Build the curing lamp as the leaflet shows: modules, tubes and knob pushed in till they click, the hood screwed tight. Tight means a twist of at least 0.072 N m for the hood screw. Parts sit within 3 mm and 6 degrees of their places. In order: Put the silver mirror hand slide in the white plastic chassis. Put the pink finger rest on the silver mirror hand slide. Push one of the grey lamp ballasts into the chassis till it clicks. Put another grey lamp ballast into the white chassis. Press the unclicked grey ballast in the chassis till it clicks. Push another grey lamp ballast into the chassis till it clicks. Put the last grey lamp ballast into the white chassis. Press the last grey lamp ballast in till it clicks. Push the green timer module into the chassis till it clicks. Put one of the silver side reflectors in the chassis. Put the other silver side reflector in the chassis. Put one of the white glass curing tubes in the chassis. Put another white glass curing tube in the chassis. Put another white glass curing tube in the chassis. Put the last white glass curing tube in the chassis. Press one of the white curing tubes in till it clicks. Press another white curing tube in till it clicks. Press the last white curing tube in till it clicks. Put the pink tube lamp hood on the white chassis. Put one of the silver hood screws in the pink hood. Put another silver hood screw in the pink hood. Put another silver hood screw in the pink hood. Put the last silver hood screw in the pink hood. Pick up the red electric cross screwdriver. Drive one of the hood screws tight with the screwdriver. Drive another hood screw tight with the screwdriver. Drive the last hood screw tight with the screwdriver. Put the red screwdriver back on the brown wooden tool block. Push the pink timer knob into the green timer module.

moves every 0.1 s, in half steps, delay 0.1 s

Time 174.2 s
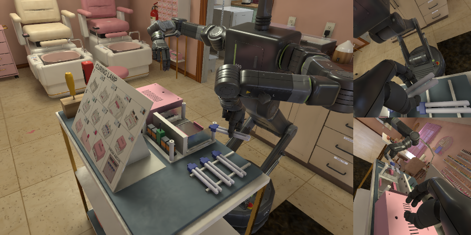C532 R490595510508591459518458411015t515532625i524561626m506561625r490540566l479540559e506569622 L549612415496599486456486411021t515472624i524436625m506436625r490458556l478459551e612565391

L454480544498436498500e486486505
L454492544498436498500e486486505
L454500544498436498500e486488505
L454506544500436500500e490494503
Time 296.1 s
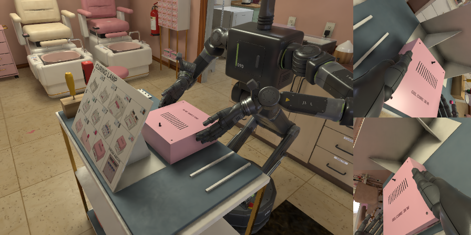C532 R508612466536514408414543473022t555604574i526641599m505640615r482642600l460623585e518637584 L530608432424518562543442569023t555396574i526360600m503359613r482355598l460377585e652581393

R482422529503494506500m500494504r500502498e435446509 L510422479496508498500m501508506r500498497
R471448538517488515500i500501499m500508494e429426528 L494430475485518491500i500499499m501492494
R458488551532484529500m500516487 L482450470471532484500m501485488
R449516558539480535500m500516487 L474466470462540479500m500485488r500499498
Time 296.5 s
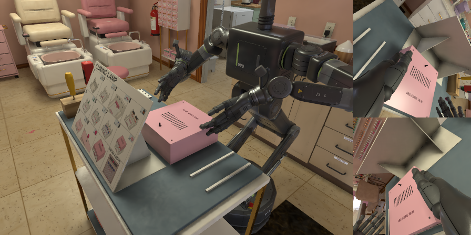C532 R505601472539520410413540471020t555604574i527643597m505633619r482645597l460623585e508628587 L532596428428523566546444569021t555396574i527357597m504366619r482355598l460377585e653575394

R449524560541480538500m500510491 L474472474460542477500m500490491r500499498
R453526558543480538500m500507493 L474476476460542477500m500493493r500499498
R455528556543480538500 L474480474460542477500
R455528556541480538500m500503497 L474480474458542478500
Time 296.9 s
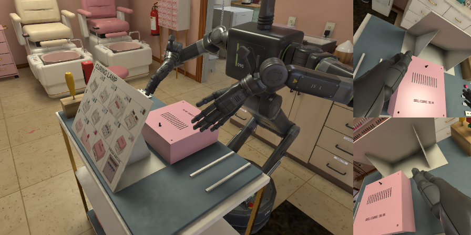C532 R495607485540554426408525469028t555604574i527644597m505650605r482645597l460623585e501611599 L528591422454551573557454568029t555396574i527356597m504348604r483357601l460377585e641570391

R455528556541482538500 L474480476458540478500e420460499
R457528557543482540500 L474480476458540476500
R457530557543480540500 L474480476460540477500
R459530555541480538500 L476482480462538479500
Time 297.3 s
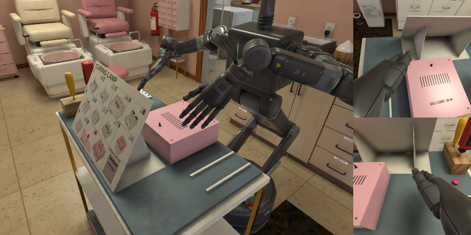C532 R485614497530583452408511461030t555604574i527644597m505654602r482645597l460623585e499601604 L523589416485577563570463562030t555396574i527356597m504346602r483358601l460377585e624563390

R459530555541482538500 L478484480463536481500
R459530555541482538500 L487488487473524486500
R461532555541480538500
R461532553543480538500
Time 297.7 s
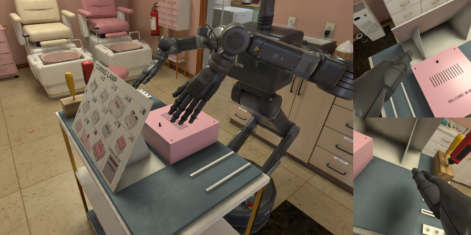C532 R475622510510598482413500450030t555604574i527644597m505653602r482645597l460623585e499595607 L520586411510590543578466552030t555396574i527356597m504346602r483358601l460377585e610557393

R463534553541482538500 L504498498500500502500
R468530545535484533500
R475524538530486527500
R484514525519492518500
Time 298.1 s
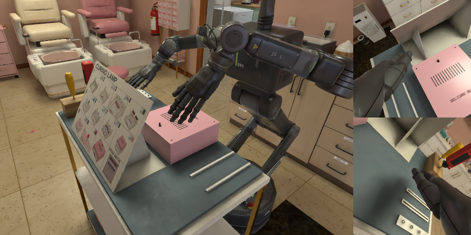C532 R466629521485598510421494438030t555604574i527644597m505653602r482645597l460623585e500593610 L520586411511590542579467552030t555396574i527356597m504346602r483358601l460377585e610557393

hold
R502498502502500502500
hold
hold
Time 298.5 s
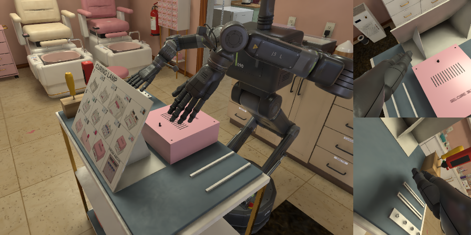C532 R463631525477596517424494435030t555604574i527644597m505653602r482645597l460623585e500592611 L519586411510590542579467552030t555396574i527356597m504346602r483358601l460377585e610557393

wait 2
R502498498 L504498500
hold
R502498498
hold
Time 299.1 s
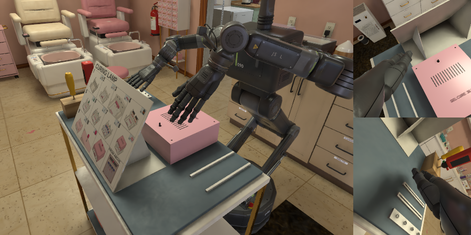C532 R463631525477596518424494435030t555604574i527644597m505653602r482645597l460623585e500593611 L520586411510590542579467552030t555396574i527356597m504346602r483358601l460378585e610557393

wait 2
Rt507495503i498497504m500496504r500499501
Rt522473517i495487513m499468521r501484513l501496505
Rt518444535i491474521m499417515r503439522l505467519
Rt487419545i491472519m501401474r506406494l514429507
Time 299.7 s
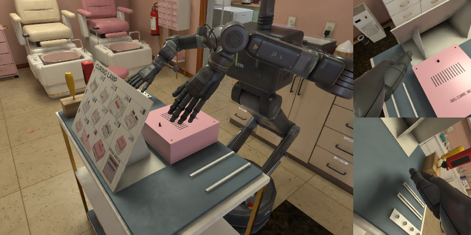C532 R463631525477596518424494435030t565596579i524639603m504643612r482640602l460622586e500593611 L520586411510590542579467552030t555396574i527356597m504346602r483358601l460378585e610557393

Rt442411532i494476513m503432451r507420454l516426474
Rt448440514m502477460r508462450l509454458
Rt465468499
Rm500499496r499500492l504500488
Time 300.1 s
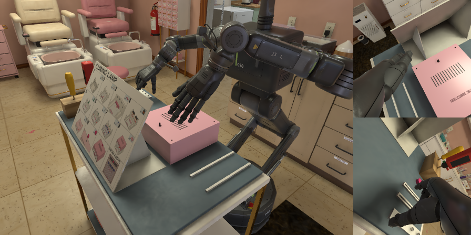C532 R463631525477596518424494435066t525495625i515607623m506544577r490540570l477538567e500593611 L520586411510590542579467552030t555396574i527356597m504346602r483358601l460378585e610557393

Rt493502500i500498501l501501495 L504500498
R504498500t497510501i500493502m500500499r500500499 L509510485501516512500
R504498502t498514501i500489502 L519522463500534526500
R506498502t499512496i500488500 L526532450501544536500
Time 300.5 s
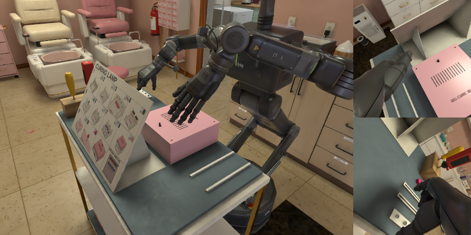C532 R463631525477596518424494435064t516494624i515602625m506543575r490541566l478539560e500593611 L520587410510590542582469549030t555396574i527356597m504346602r483358601l460377585e611558393

R506498502t500511491i500494499 L529536444503548540500
R506500502500502500500t501512484i500497497 L529536444503550540500
Rt501509486i500494489 L527536444501550540500e546552498
R502500502502502500500t501511491i501489482 L525536446501548540500e530546501
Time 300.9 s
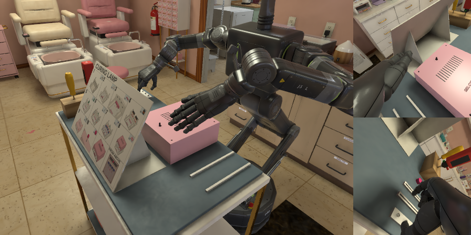C532 R464631525477596518424494436040t516511615i515589625m506544574r490541566l478539560e501592611 L525594399499591541598493517030t555396574i527356597m504346602r483358601l460378585e624570390

R502500504t501511497i501490485 L527536446501550540500
R504500504t501511499i501490493 L527538444501550540500
R504498504500502502500t501509500i501490499 L525538446501550540500
R504500502i501488500 L522536448501548536500
